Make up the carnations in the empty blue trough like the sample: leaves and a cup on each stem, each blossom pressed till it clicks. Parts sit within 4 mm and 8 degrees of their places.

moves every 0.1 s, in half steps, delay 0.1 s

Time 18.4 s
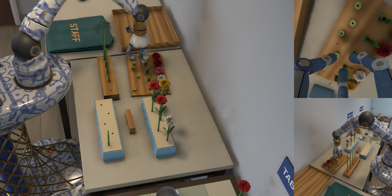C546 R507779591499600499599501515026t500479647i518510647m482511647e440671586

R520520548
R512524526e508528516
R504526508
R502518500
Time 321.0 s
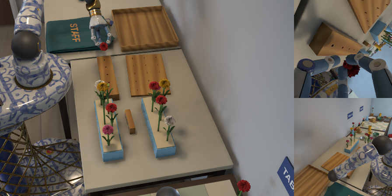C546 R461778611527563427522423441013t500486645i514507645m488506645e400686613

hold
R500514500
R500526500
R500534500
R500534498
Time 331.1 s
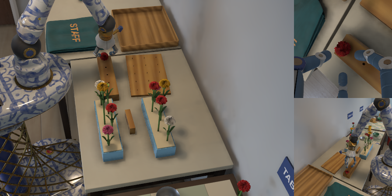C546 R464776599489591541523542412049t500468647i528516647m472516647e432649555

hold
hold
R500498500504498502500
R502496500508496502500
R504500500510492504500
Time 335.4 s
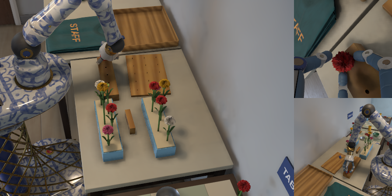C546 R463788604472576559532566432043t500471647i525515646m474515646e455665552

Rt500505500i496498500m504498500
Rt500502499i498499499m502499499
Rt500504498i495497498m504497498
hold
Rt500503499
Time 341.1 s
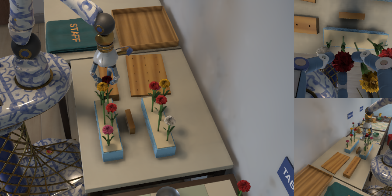C546 R476739510500600501479501402037t500474646i523513646m476513646e407639534

R500504500
R500504500
R500504500
R500506500
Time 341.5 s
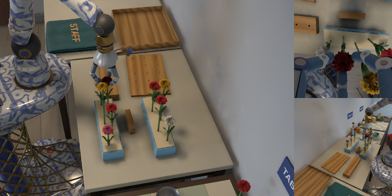C546 R476740510500600501479501402037t500474646i523513646m476513646e407639534

R502506500
hold
hold
hold
R500504498t500507498i492496497m508496498
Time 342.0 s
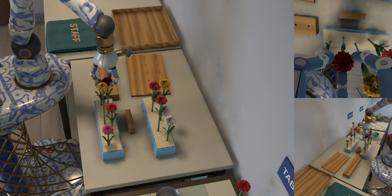C546 R476740510500600501479501402037t500474646i523513646m476513646e408639534

R500506498t500511496i487493494m513493495
R500506500t500512495i485492493m514492494
R500508500i486492494
R500510500
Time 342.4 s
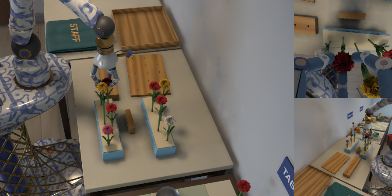C546 R476741510500600501479501402035t500475646i522513646m477513645e409639534

R500510500502500498500
hold
hold
hold
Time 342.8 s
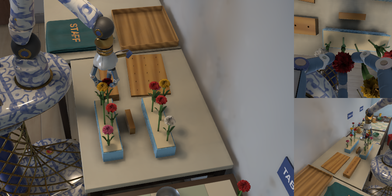C546 R476742510501600502479502402035t500475646i522513646m477513645e409639534

R500502502t500507497i490494496m509495497
R500496500t500505499i493496498m506496499
R500496500t500504499i495497498m505498499
Rt500503499i497498499m503499499
Rt500501499i499499499m502499499
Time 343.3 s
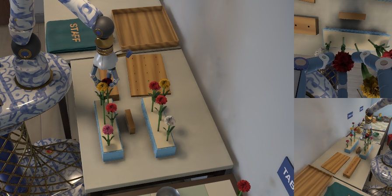C546 R476741510501600502479502402037t500474646i523513646m477513646e408640534

Rt500500499i500500499m500500499
Rt500499500i501500500m499500500
Rt500498500i501501500m499501500
Rt500498500i502501500m498501500
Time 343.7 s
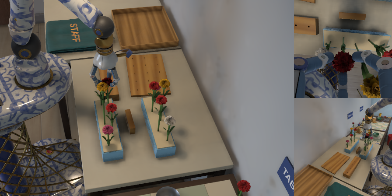C546 R476741510501600502479502402039t500473646i524514646m476514646e408639534

Rt500497500i502502500m497501500
Rt500497500i503502500m498501500
Rt500497500m498501500
Rm498501501
Rt500498501i501501501m499501501
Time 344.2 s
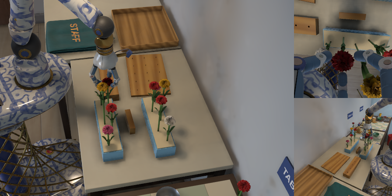C546 R476741510501600502479502402047t500468646i527516646m473515646e408639534

Ri501501501m499501501
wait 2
R500480500t500498500i502501500m498502500
R500458498t500492500i507504500m493504500
R502438490t500487500i512506500m488507500
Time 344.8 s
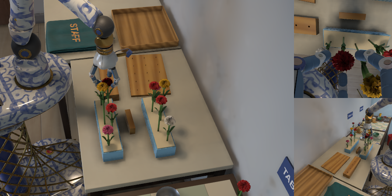C546 R476740510501600502479502402050t500467647i529517647m471516647e407639534

R504426482498500502500t500487500i512506500m489507500
R506416472m492505500
R506410466
R506422468
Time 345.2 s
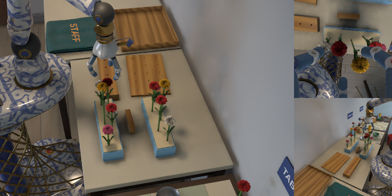C546 R477722505501600501479501402078t500453647i541523647m460524647e402639533

R506440472
R504458482
R502472490
R500486498
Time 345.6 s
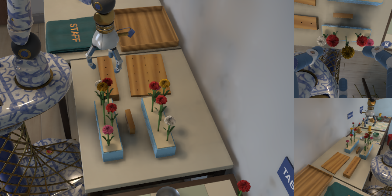C546 R478710500501600501479501402080t500452647i542524647m459524647e403639533

R502496500
hold
R500500500
R500500500500502502500t500503500i497499500m502498500
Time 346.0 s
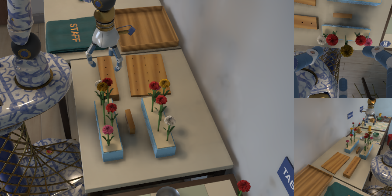C546 R478709500501600501479501402080t500452647i542524647m459524647e404639533

R500504496500506502500t500509500i492496500m507496500
R500510490500512500500t500512500i489494500m510494500
R500524480500520500500t500512500i490494500m511494500
R500536470500526500500t500502499i498499499m503499499
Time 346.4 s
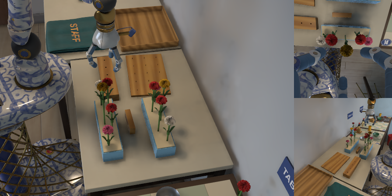C546 R478710499500600501474501403067t500459647i536521647m464521647e404639533

R502544464498530500500t500502500i498499500m502499500
R502544462498534500500t500502499i498499499m502499499
R500542460500536500500
R500540460500538500500t500501500i499500500m500499500
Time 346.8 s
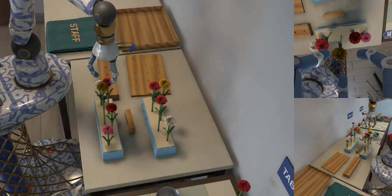C546 R478718492500600501454500411056t500464647i531518647m469518647e410640532

R502538462498538498500t500501500i499500500m501499500
R502538462498536498500
R500538462500536500500i499499500
R500538462500536500500
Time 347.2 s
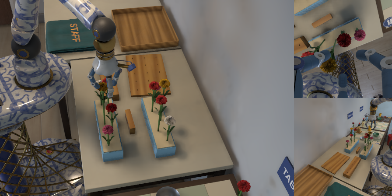C546 R479727483500600501431501428053t500466646i530518646m470517646e417641531

R502540462498536500500m501500500
R502542464498536500500
R502546464500536500500
R502550466500536500500
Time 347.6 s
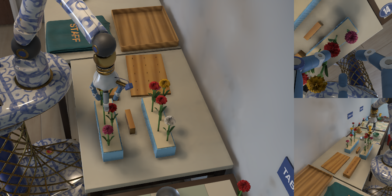C546 R479736475500600501414500449051t500467646i529517646m471517646e425644529

R500554470498532500500
R500554478498528498500
R500550488498518498500
R500540496
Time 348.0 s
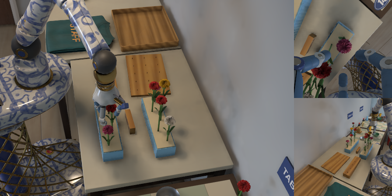C546 R479748469500600501404500472051t500467646i529517646m471517646e434649526

R500522500
hold
hold
hold
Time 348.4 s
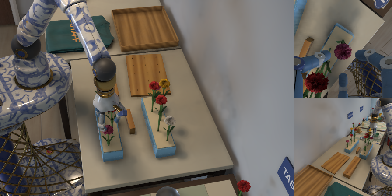C546 R479753468500600500403500474051t500467646i529517646m471517646e436650525

hold
R500516500502498500500
R500532500t500502500i498499500m502499500
R500540500i497498500m503498500
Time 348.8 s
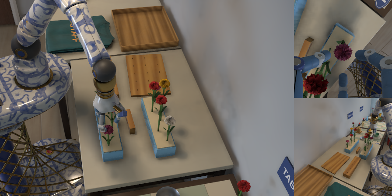C546 R479757468500600501404500473051t500467646i529517646m471517646e438651524

R500536500t500505499i494497499m506496499
R500528500t500501500i499500500m500499500
R500520500t500504499i496498499m504497499
R500512500t500500501i500500501m500500501
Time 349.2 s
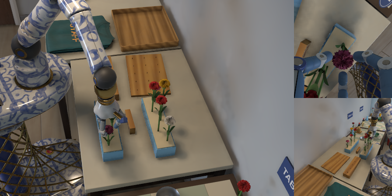C546 R479763468500600501404500473043t500470646i525515646m475514646e441653523

R500506500t500503501i497498501m503499501
Rt500503501i497498501m503499501
Rt500505500i496498500m504498500
Rt500501500i499499500m501499500
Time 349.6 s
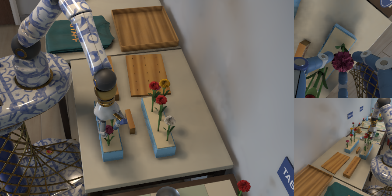C546 R479764468500600501404500473038t500473647i523514647m477514647e441654522

Rt500504499i495497498m505497498
Rt500505498i493495497m507496497
R500500500500496500500t500507498i492495497m508495497
R500500500500492500500
R500498498500490500500t500506498
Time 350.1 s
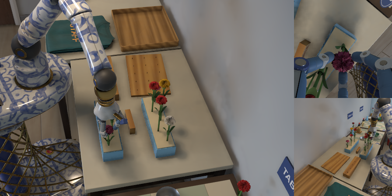C546 R479764468500600501404500471037t500473647i523513647m478513647e441654522

R500498498500490500500
R500500500500490500500
R500500500500490500500
R498500500500490500500
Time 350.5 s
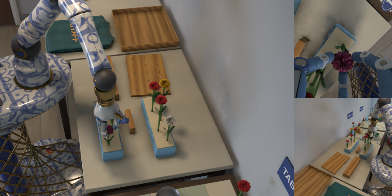C546 R479764468500600501406500465037t500474647i523513647m478513647e441654522

R498500500500490500500
R500500500
hold
hold
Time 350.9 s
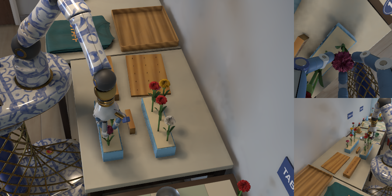C546 R479764468500600501409501459037t500474647i523513647m478513647e441653521

hold
Rt500505498i494497498m506497498
Rt500504499i495497499m505498499
Rt500503499i496498499m504498499
Rt500502499i497498499m503498499
Rt500501500i499499500m501499500
Rt500499500i500500499m500500499
Rt500499500i501501500m499501500
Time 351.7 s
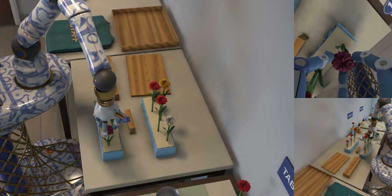C546 R479764468500600501409500459040t500472647i524514647m476514647e441653522

Rt500498500i502501500m498501500
Rt500498500i502501500m498501500
Rt500495500i504503500m495503500
Ri504502500
Rm497502500
hold
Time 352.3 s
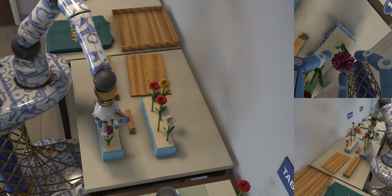C546 R479764468500600501409500459049t500467647i528516647m472516647e441653521

hold
hold
R500482500
R500464500
R500452498
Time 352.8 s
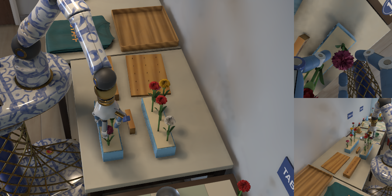C546 R479761468500600501409500459050t500467647i529517647m472517647e440653522

R500450496
R500446494
R500444494t500498500i502501500m498501500
R502436492t500497500
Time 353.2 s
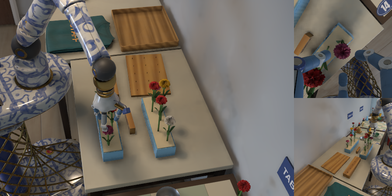C546 R479750467500600501409501459050t500467647i529517647m472517647e436650524

R504428488t500499500
R504416486t500496500i504502500m496502500
R502410484t500499500i502501500m498501500
R502412484t500494500i505503500m494503500
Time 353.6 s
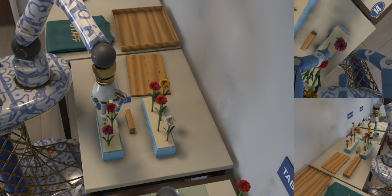C546 R480733464500600501409501459057t500463647i532518647m469518647e431647525

R504418486t500499500i501501500m499501500
R504438490t500495499i505503499m495503499
R502458492
R500478494
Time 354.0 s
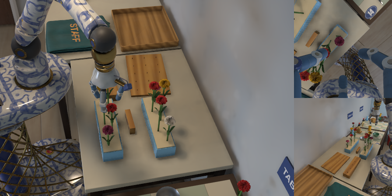C546 R481717462500600501409501459067t500459646i536521647m464521646e429647524

Rt500498500
R500500500
hold
hold
